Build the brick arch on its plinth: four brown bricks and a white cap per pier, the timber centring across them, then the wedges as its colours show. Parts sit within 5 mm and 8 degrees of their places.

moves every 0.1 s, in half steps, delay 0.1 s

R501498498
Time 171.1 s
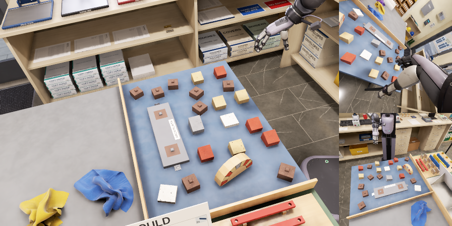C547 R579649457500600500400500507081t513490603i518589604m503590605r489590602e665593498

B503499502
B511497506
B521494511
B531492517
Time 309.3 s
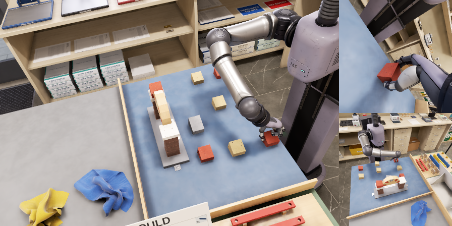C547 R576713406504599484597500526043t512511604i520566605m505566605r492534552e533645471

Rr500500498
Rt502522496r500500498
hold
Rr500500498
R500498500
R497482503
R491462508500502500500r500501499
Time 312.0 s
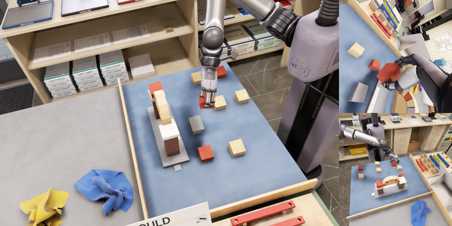C547 R514664414483598504482500402043t513511604i520566605m506566605r492536547e544606505

R421466451499580502500e530456400
R423472445499580502500e528468386
R424482441500580503500e526488374
R425494436502580501500
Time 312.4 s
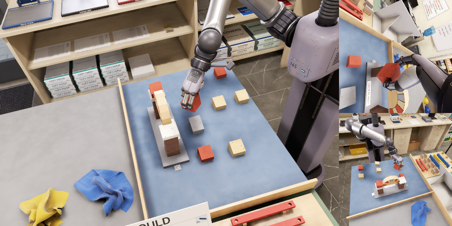C547 R500659405486598511439500421043t513511604i520566605m506566605r492536547e548600487

R429508435500580500500
R435522434499580502500
R444540442499572502500
R457552455499562502500
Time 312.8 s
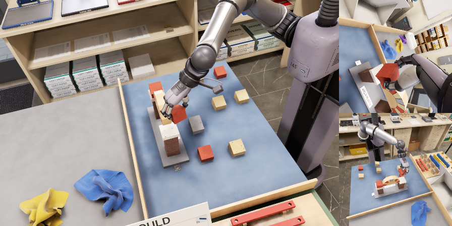C547 R488662395492598516410500456043t513510604i520566605m506566605r492536547e550608463

R472556474499542502500
R484550495499524502500
R492534506
R498518509
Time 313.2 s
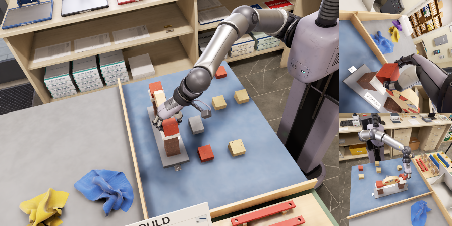C547 R484671392495598517403499474043t513510604i520566605m506566605r492536547e550618454

R501508506
hold
hold
hold
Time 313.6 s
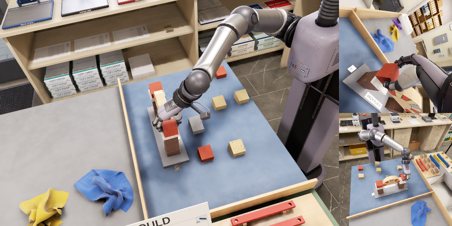C547 R484672393495598517403499474043t513510604i520566605m506566605r492536547e550618455

hold
hold
hold
R504496501
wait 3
R501500508506500502500
R497504516511502506500
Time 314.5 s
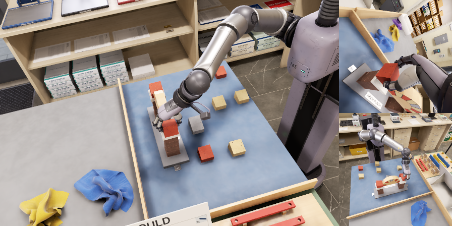C547 R484672393495598517403499475043t513510604i520566605m506566605r492536547e550617455

R498510519
R498514519
R500514516
R500510513
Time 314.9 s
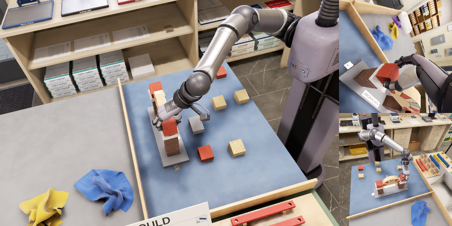C547 R483675396493597521403498475043t513510604i520566605m506566605r492536547e550617455

R501506508
hold
R502500501
hold
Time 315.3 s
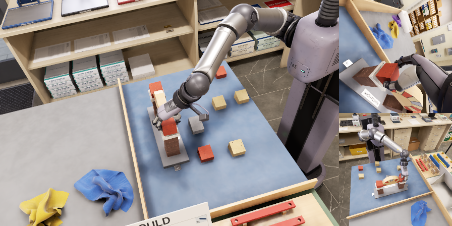C547 R482676397493597521403498475043t513510604i520566605m506566605r492536547e550616456

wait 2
Rt500517497i500492499m499492498
Rt500506500i500497500m500497500
R504494501t500499500i500501500m500501500
R504490501t500498500i500502500m500502500
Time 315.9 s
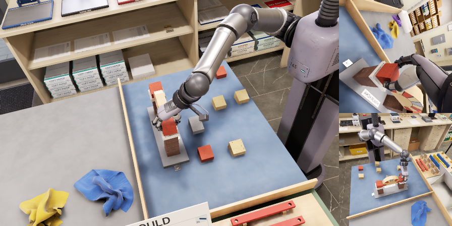C547 R482676397493597521403498475045t513509605i520566605m506567605r492536547e550617456

R504472501t500497500i500503500m500503500
R505450504t500496500i500504500m500504500e500486510
R511422522t500494500i500507500m500507500r500499504e504460529
R523404545t500496500i500506500r500498505e514432553
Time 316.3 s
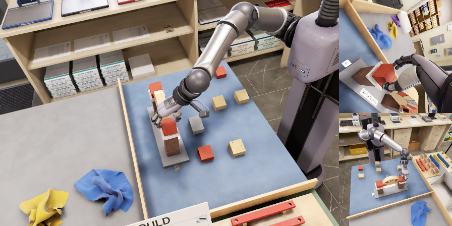C547 R483669398493597521403498475054t513505605i520572605m506572605r492535548e550614458

R547412575r500498505e527404581
R571434597t500501500r500499504e540394600
R594470600t500501500r500500503e551402601
R612502591e560416591
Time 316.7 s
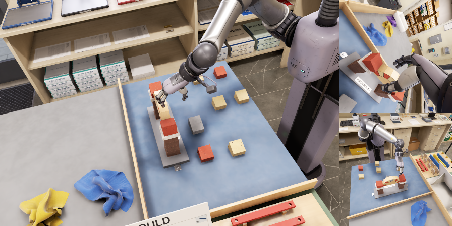C547 R493657413492597521403497475059t513503605i520575605m506575605r492533554e556597473

R624532570491500495500e560434578
R626554548478500492500r500500501e555450566
R621570526465500489500e545466549
R613580507455500486500
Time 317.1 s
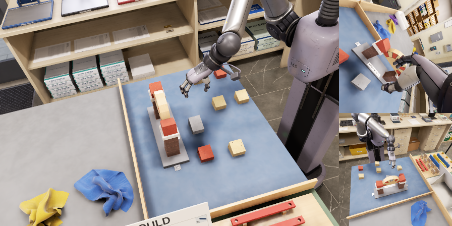C547 R513665422494599510403497475059t513503605i520575605m506575605r492534555e566587485

R603588488451498484500
R593592475450500482500e520494475
R586598464451500481500e461522481
R578600455451500481500e392562502
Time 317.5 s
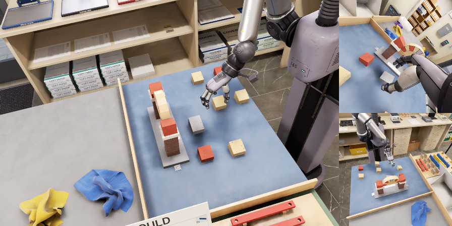C547 R532682417504598479403499475059t513503605i520575605m506575605r492534555e569586483

R564596447450498482500e347604520
R548588444452498486500e338640525
R533570450462500490500e368638519
R522552461474502494500e410616509
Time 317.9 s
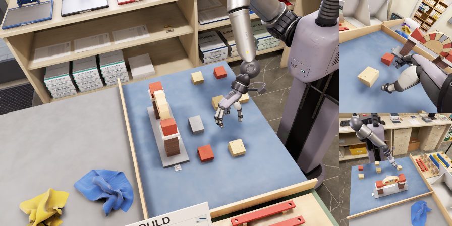C547 R540697407512589456403501474059t513503605i520575605m506575605r492534555e544605486

R513534475e448580504
R507522485e470550502
R504510493e485528503
Re493512502
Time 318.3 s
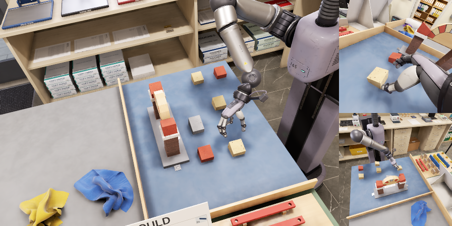C547 R541701405513587452403500475059t513503605i520575605m506575605r492534555e537616486

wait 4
R501500498
R500500497
hold
R501500498
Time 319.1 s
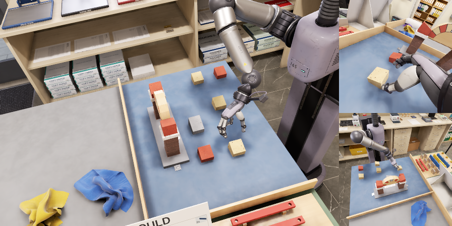C547 R541701405513587452403500475059t513503605i520575605m506575605r492534555e537617486

hold
hold
R505516491e489524491
R508532484500498500500e479550488
R510548472e471574484
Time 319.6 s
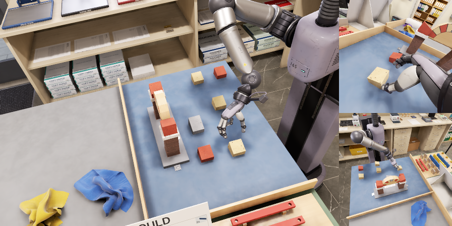C547 R541702404513587452403500475059t513503605i520575605m506575605r492534555e535620485

R510554469e477580474
R510550472
R508538478t500504500i500495500m499496500
R506524487t500512500i500488500m499488500
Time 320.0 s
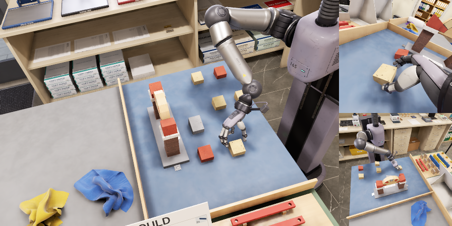C547 R542711399513587452403500474059t513504605i520575605m506575605r492534555e532631481

R504512493i500488500m500488500
Rt500511500i500488500m500488500
Rt500504500i499499500m500499500
Rt501513498i499497499m500497498r500500498
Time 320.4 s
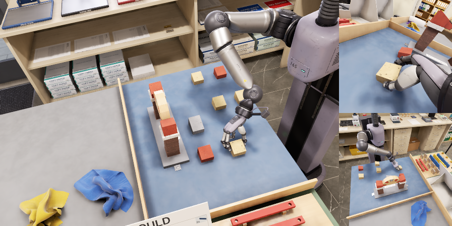C547 R543713398513587452403500474044t513509605i521565606m506565606r492534555e532632480

R501502498500500500500t501522496i499493498m500494497
R501502498t501523496i499491499m499491498r500500497
Rt501523496i499488499m499489498
Rr500500498
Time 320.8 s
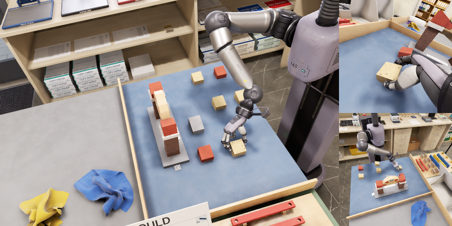C547 R543713398513587452403500474043t513511605i520566606m505566605r492534551e532633479

Rr500500498
Rt502523495i499489498r500500498
hold
Rr500500498
R500498500
R500482500
R496458502r500501499
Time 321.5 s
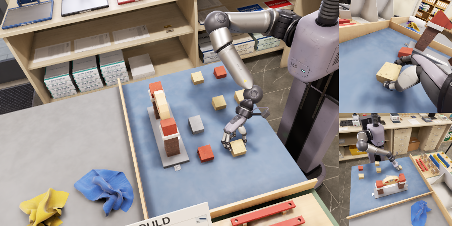C547 R543713398513587452403500474043t513511604i520566605m505566605r492534549e532632480

R480422512502500501500
R460396527504500501500
R440382542507500504500
R425378550510500503500r500501499
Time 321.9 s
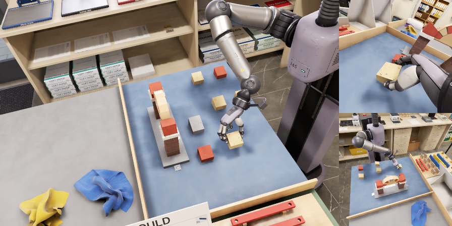C547 R536698402512588454403500474043t513511604i520566605m505566605r492535548e534621489

R419382555513500503500
R414386559513500503500
R409390560513500503500
R407394563513500503500
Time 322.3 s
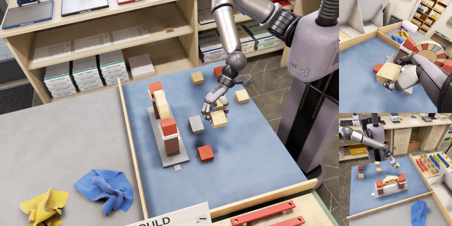C547 R522679412511591461403500474043t513511604i520566605m505566605r492536547e541609505

R404398564515500504500
R403404565515500504500e520498555
R400410568515500504500e510508547
R397416573515500504500e504512537
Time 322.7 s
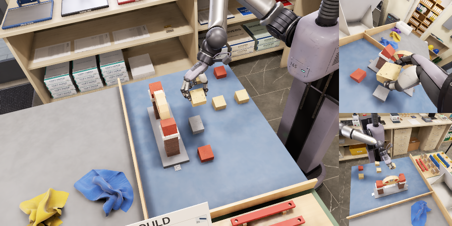C547 R502660425508595469403500475043t513511604i520566605m505566605r492536547e545608515

R392424575515500504500e500512526
R390436578515500504500e496514515
R386458580515500504500e489520504
R386482577515500504500
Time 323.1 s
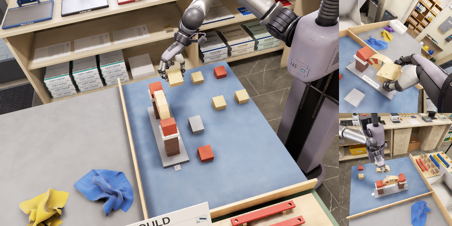C547 R485651437507597476403501475043t513511604i520566605m505566605r492536547e544610518

R401520564513500506500
R425552545512500504500
R457564521
R479558504
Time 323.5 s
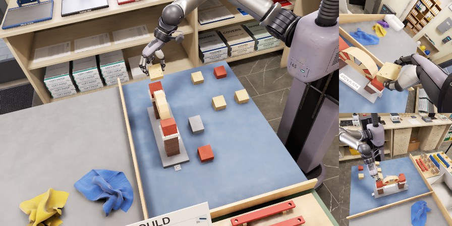C547 R470658446505598482403501475043t513511604i520566605m505566605r492536547e541614517

R497540495
R502522494502500501500
hold
hold
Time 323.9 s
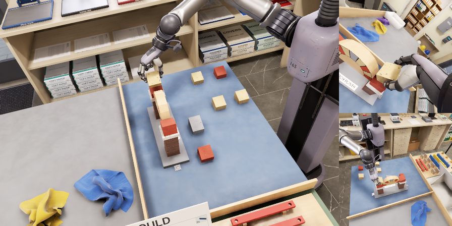C547 R469663446505598483403500475043t513511604i520566605m505566605r492536547e540616516

hold
R504498498
hold
Rt501523495r500501500
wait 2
R504496498
